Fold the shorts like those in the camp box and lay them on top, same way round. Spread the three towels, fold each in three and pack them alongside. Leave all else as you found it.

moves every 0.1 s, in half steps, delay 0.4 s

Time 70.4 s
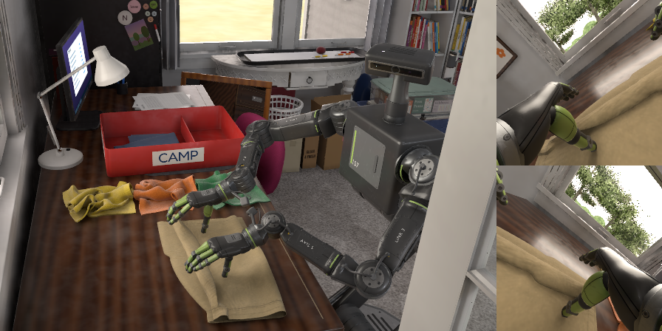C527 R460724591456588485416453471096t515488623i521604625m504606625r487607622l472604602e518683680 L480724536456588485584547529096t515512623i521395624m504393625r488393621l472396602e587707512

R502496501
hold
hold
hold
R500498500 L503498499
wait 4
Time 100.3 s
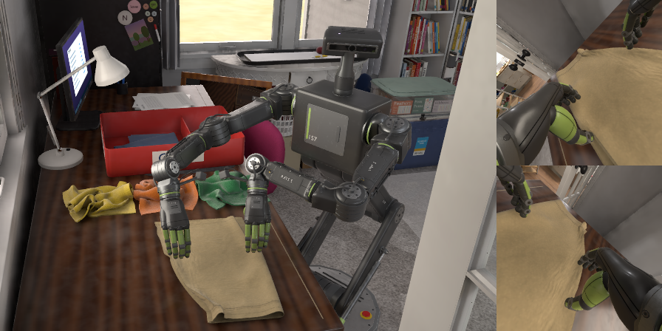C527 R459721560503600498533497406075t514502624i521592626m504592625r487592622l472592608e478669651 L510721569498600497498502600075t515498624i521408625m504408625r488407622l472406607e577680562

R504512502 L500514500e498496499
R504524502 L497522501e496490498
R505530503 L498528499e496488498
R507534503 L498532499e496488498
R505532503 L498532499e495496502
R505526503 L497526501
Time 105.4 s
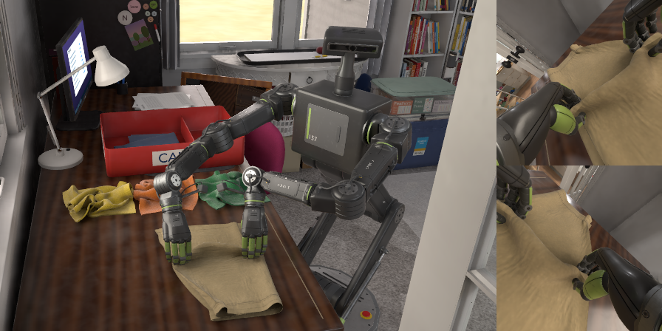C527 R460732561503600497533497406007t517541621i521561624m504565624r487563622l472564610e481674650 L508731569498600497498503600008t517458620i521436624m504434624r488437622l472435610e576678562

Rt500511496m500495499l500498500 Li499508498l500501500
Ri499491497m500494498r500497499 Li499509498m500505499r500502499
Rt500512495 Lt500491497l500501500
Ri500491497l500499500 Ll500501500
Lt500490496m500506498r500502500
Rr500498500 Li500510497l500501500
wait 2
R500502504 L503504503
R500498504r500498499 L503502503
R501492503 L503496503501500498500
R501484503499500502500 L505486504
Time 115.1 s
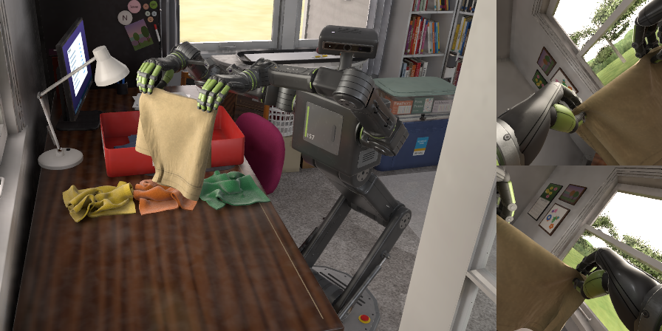C527 R431625617464571439464429439003t516542622i521560625m504560625r488556622l472557609e468645723 L473625589449571451551571549004t518458622i521438625m504440625r487443622l473442609e572603577

B501500420
B501499421
B501499423
B501499426
B501500430
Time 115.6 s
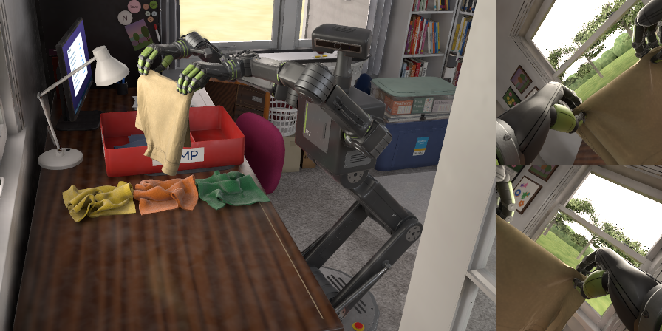C527 R422625663449571451449429451004t516542622i521560625m504560625r488556622l472557609e487645753 L455625623438571467563571533004t518458622i521438625m504440625r487443622l473442609e548603584

B500500437
B500499445
B501499453
B501500463
B500500473
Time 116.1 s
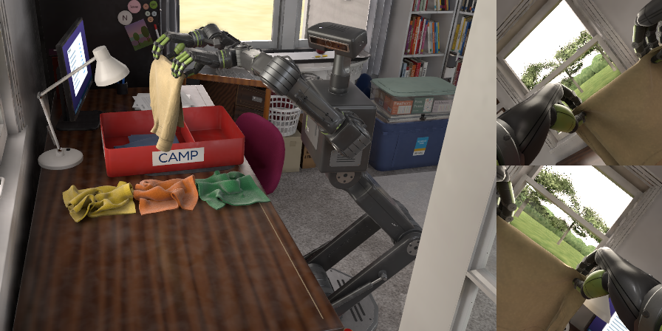C527 R427625709438571467437429467004t515542622i521560625m504560625r488556622l472557609e514645778 L447625662431571485569571514004t518458622i521438625m504440624r487443622l473442609e525603598

B500500484
hold
hold
hold
hold
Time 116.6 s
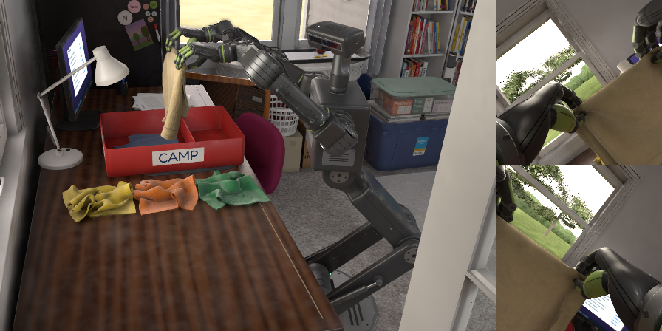C527 R434625732433571477433429476004t515541622i521560625m504560625r488556622l472557609e534645789 L447625683429571496571571504004t518458622i521438625m504440624r487443622l473442609e514603610

hold
R503496497
hold
hold
hold
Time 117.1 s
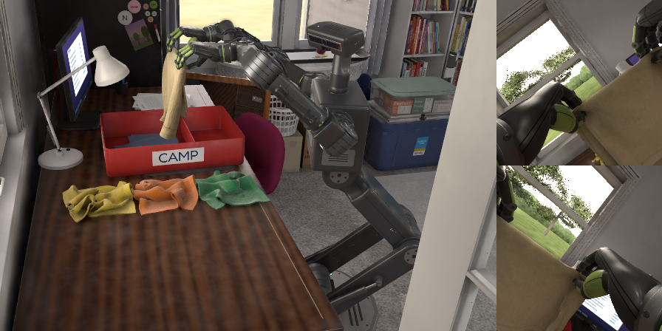C527 R434625732433571477433429476004t515541622i521560625m504560625r488556622l472557609e534645789 L447625683429571496571571504004t518458622i521438625m504440624r487443622l473442609e514603610

hold
hold
hold
hold
hold
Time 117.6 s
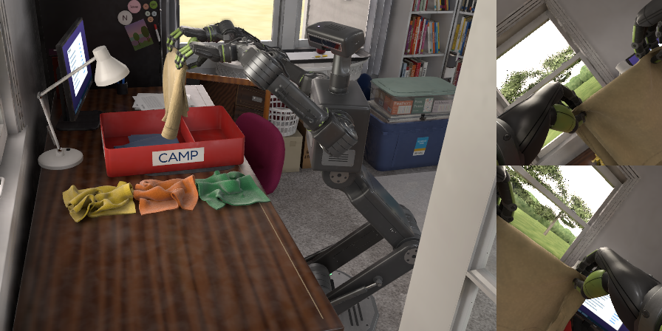C527 R434625732433571477433429476004t515541622i521560625m504560625r488556622l472557609e534645789 L447625683429571496571571504004t518458622i521438625m504440624r487443622l473442609e514603610

hold
hold
hold
hold
hold
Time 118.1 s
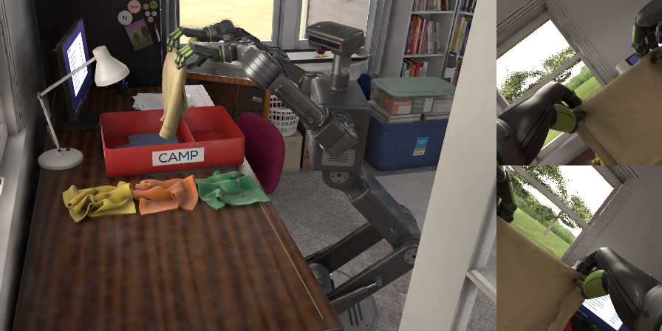C527 R434625732433571477433429476004t515541622i521560625m504560625r488556622l472557609e534645789 L447625683429571496571571504004t518458622i521438625m504440624r487443622l473442609e514603610

hold
hold
hold
hold
hold
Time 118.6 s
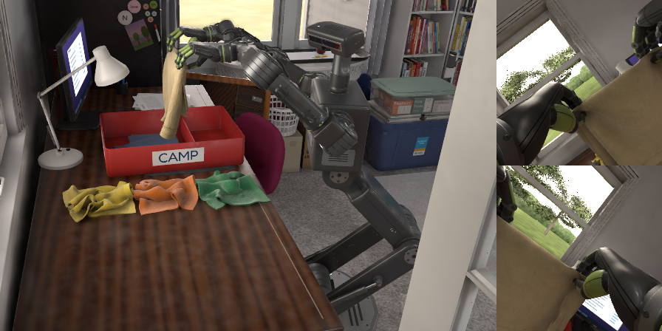C527 R434625732433571477433429476004t515541622i521560625m504560625r488556622l472557609e534645789 L447625683429571496571571504004t518458622i521438625m504440624r487443622l473442609e514603610

hold
hold
R494498508499500502500 L495498506
R484498519498502504500 L485498517500502504500
R472498531497504505500 L475498530499502506500
R463498538498506508500 L465498537501502507500
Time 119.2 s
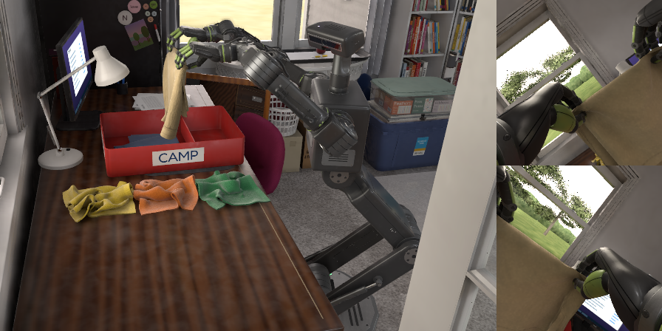C527 R434625732433571477433429476004t515541622i521560625m504560625r488556622l472557609e534645789 L447625683429571496571571504004t518458622i521438625m504440624r487443622l473442609e514603610

R455500545498506510500m500494498 L457500544500504509500
R449500549497506512500 L453500549500504513500
R447500548497508512500 L450500550500504513500e472550551
R448502546497508512500t502514494l500499500 L450500545500504513500e466564548
R450502541497508512500 L449502538500504513500e469568543
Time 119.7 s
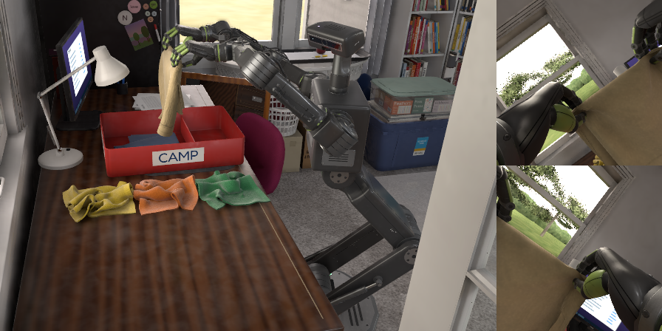C527 R427625739430567478436426479004t515541622i521560625m504560625r488556622l472557609e533647788 L440625690427568497568573503004t518458622i521438625m504440624r487443622l473442609e511607619

R452504537497508512500 L453504535502504514500e476568542
R451512535498510514500i499489496 L452514533501506516500e479572541
R452524533497510516500 L451524530501506516500e482576538
R457536526497510516500 L454536523501506516500e484578530
R463544518497510516500 L463544514501508518500e485568517
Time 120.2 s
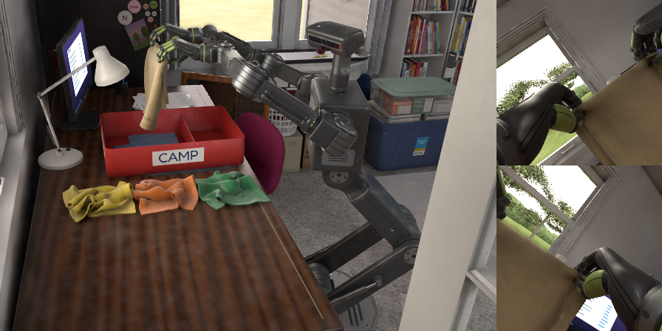C527 R412626752422559480443419486003t515542622i521560625m504560625r488556622l472557609e528650785 L426626703420559499559580500004t518458622i521438625m504440624r487443622l473442609e504622631

R475546506498508514500 L477548502501506516500
R486544496499506513500 L488546492503506512500
R494546493498506510500 L494548489503506512500e486552491
R498550495498506510500 L496550489501504512500e490558489
R499548497498506508500t502514495 L497548492500504509500e493554492
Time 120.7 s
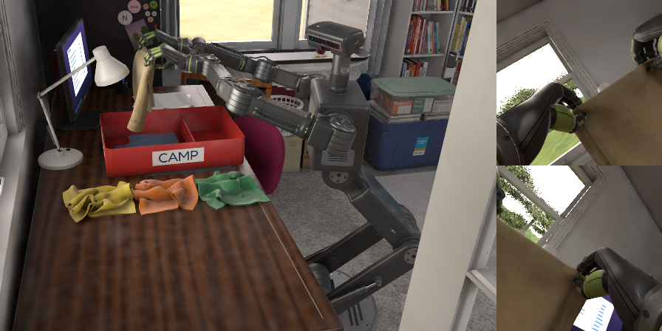C527 R399635760413548486453412492003t515542622i520560625m503560626r488556622l472556609e522659780 L413635711412548504548588497004t518458622i521438625m504440624r487443622l473442609e500639637

R501540498498504508500 L498540495501504507500e496546494
R503530499499504506500 L501532494502502505500
R503518499i500488496 L503520493
R503506497r500498500 L503508493501500503500
L503500495
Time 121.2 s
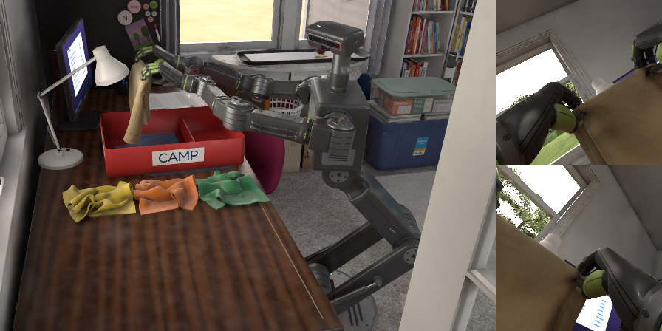C527 R397647759409540489460408495003t516542622i520560625m503560626r488556622l472556609e521674776 L411647710409540508540592496004t518458622i521438625m504440624r487443622l473442609e498649635

hold
Rt501515494m501493497l500499500
R503494497499500502500
hold
hold
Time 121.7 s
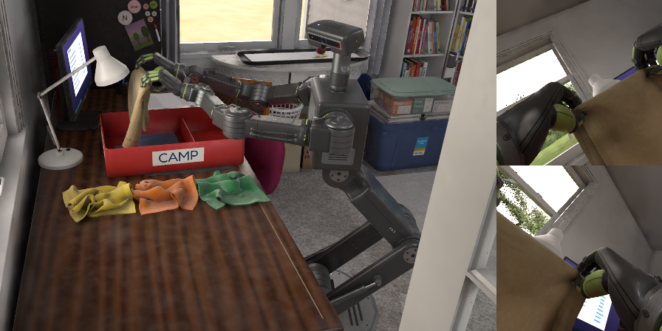C527 R397653759408538490462407496003t516542622i521560625m503560626r488555622l472556609e521679773 L411653710408538509538593496004t518458622i521438625m504440624r487443622l473442609e497654634

hold
hold
hold
hold
hold
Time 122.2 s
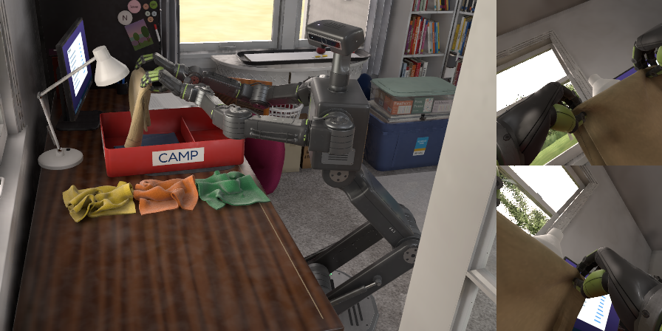C527 R397653759408537490463407496003t516542622i521560625m504560626r488554622l472556609e521680773 L411653710408538509538593496004t518458622i521438625m504440624r487443622l473442609e497654634

hold
hold
hold
hold
hold
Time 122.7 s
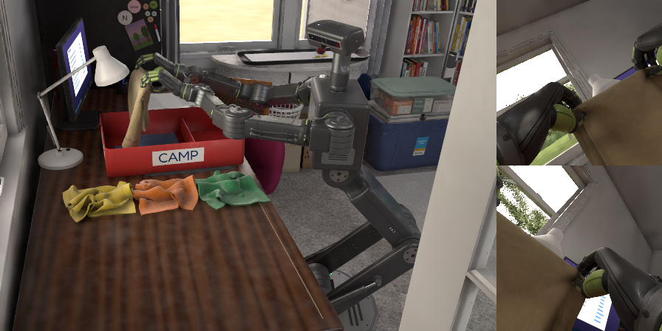C527 R397653759408537490463407496003t516542622i521560625m504560626r488554622l472556609e521680773 L411653710408538509538593496004t518458622i521438625m504440624r487443622l473442609e497654634

hold
hold
hold
hold
hold
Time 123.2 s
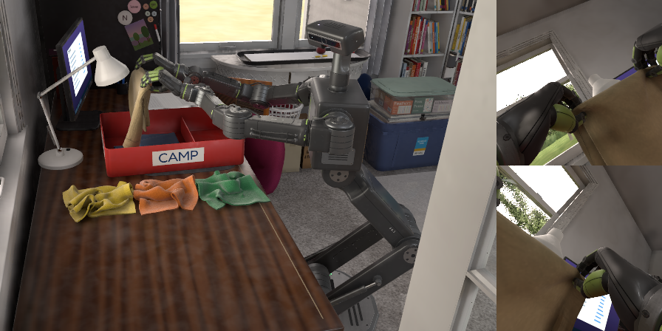C527 R397653759408537490463407496003t516542622i521560625m504560626r488554622l472556609e521680773 L411653710408538509538593496004t518458622i521438625m504440624r487443622l473442609e497654634

hold
hold
R502498496 L501500494502502501500
R497504497500502500500 L497508492
R494512495 L492514490501504503500
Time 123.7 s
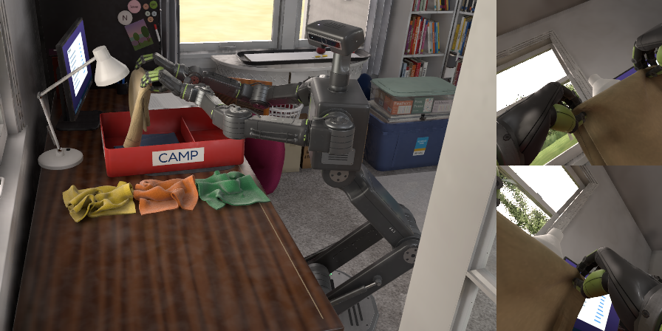C527 R397653759408537490463407496003t516542622i521560625m504560626r488554622l472556609e521680773 L411653710408538509538593496004t518458622i521438625m504440624r487443622l473442609e497654634

R489516495501504503500 L487520490501506503500
R484520492 L481524489501506503500
R477522492499504502500 L477524487501508503500
R472516489498506504500 L474520486501510503500e501526498
R470512488498508504500 L470516484501512503500e501524498
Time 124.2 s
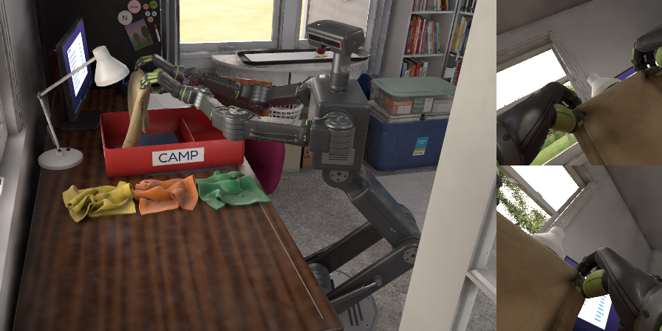C527 R395656759408537491463407496003t516542622i521560625m504560626r488554622l472556609e520682770 L409655710408537512537593495004t518458622i521438625m504440624r487443622l473442609e497657633

R471508487501508503500 L470512484501510503500
R476502489501506503500 L474506484501508503500
R482498492499504502500 L482500487502506501500
R487496494500504500500 L487498490502504501500
hold
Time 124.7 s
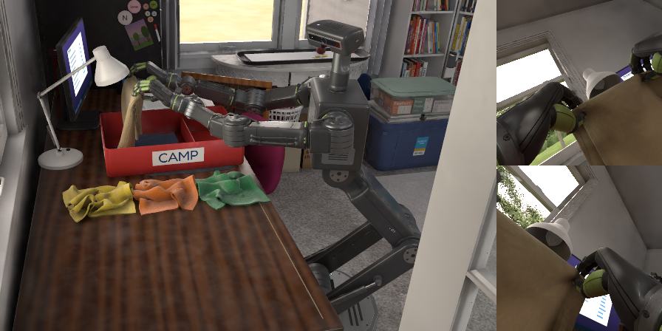C527 R388662757407535495465406498003t516542622i521560625m504560626r488554622l472556609e515683763 L403662708408535519535593492004t518458622i521438625m504440624r487443622l473442609e497661633

hold
hold
R503494497
hold
hold
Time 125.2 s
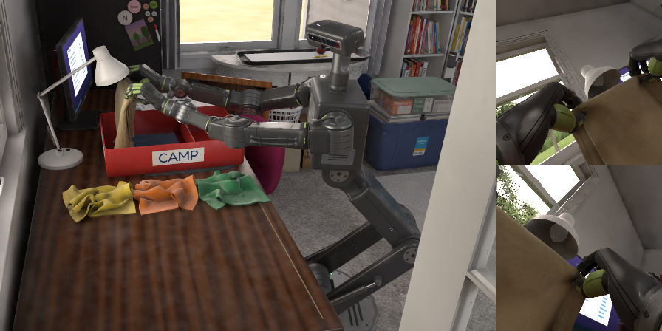C527 R383663756406534498466406499003t516542622i521560625m504560626r488554622l472556609e511681757 L397663707409535524534594491004t518458622i521438625m504440624r487443622l473442609e498662634

hold
hold
hold
hold
hold
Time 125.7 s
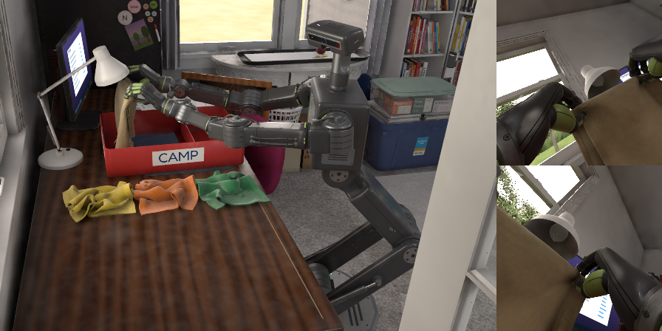C527 R383664756406535498465406499003t516542622i521560625m504560626r488554622l472556609e511681757 L397663707409535524533594491004t518458622i521438625m504440624r487443622l473442609e498662634

hold
hold
hold
hold
hold
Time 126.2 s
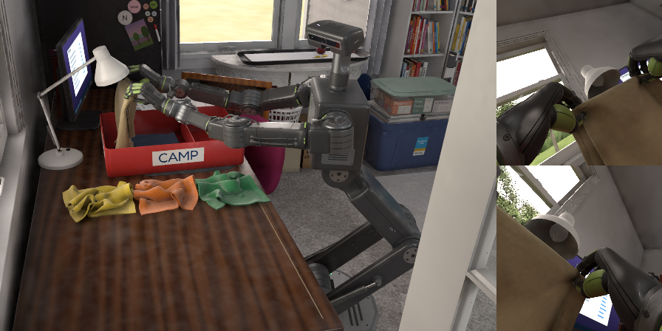C527 R383664756406535498466406499003t516542622i521560625m504560626r488554622l472556609e511681757 L397663707409535524533594491004t518458622i521438625m504440624r487443622l473442609e498662634

hold
hold
R498480499499502502500 L498482495501504503500
R494468499498504504500 L492470494501506503500
R492462498500504504500 L490464493501508503500
R492464498501504503500 L492468494501508503500
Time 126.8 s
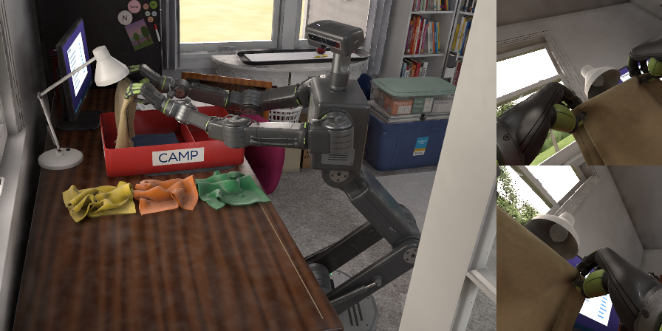C527 R383664756406535498466406499003t516542622i521560625m504560626r488554622l472556609e511681757 L397663707409535524533594491004t518458622i521438625m504440624r487443622l473442609e498662634

R496474498 L496478494
hold
R504492500500502500500 L504492495502500501500
hold
hold
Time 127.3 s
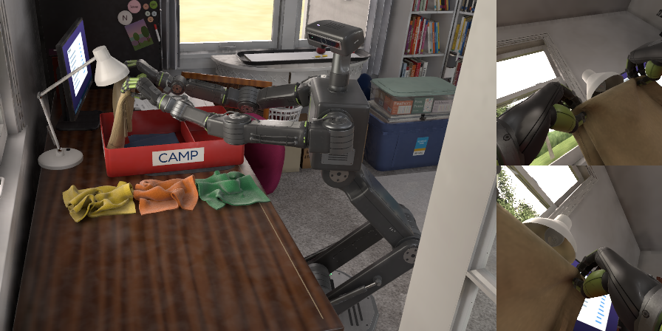C527 R380657756405533501467405500003t516542622i521560625m504560626r488554622l472556609e508676754 L394657707410533529531594489004t518458622i521438625m504440624r487443622l473442609e498659635

hold
hold
hold
hold
hold
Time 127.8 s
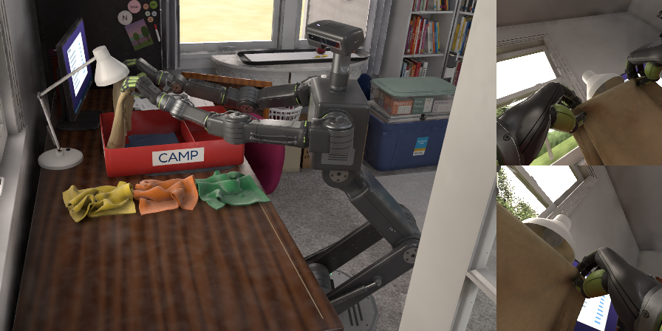C527 R380657756406533502467406500003t516542622i521560625m504560626r488554622l472555609e508677753 L394657707410533529531594489004t518458622i521438625m504440624r487443622l473442609e498659635

hold
hold
hold
hold
hold
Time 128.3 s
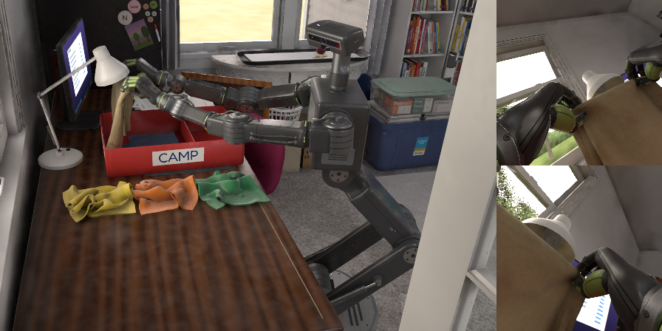C527 R380657756406533502467406500003t516542622i521560625m504560626r488554622l472555609e508677753 L394657707410533529531594489004t518458622i521438625m504440624r487443622l473442609e498659635

hold
hold
hold
hold
hold
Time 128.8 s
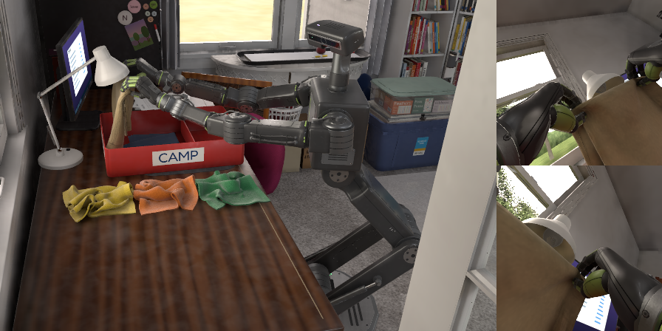C527 R380657756406533502467406500003t516542622i521560625m504560626r488554622l472555609e508677753 L394657707410533529531594489004t518458622i521438625m504440624r487443622l473442609e498659635

hold
hold
hold
hold
hold
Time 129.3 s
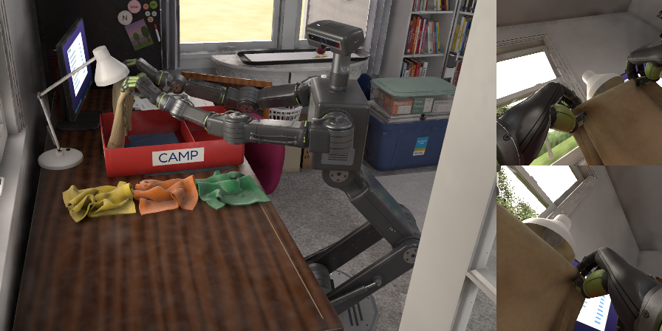C527 R380657756406533502467406500003t516542622i521560625m504560626r488554622l472555609e508677753 L394657707410533529531594489004t518458622i521438625m504440624r487443622l473442609e498659635

hold
hold
hold
hold
hold
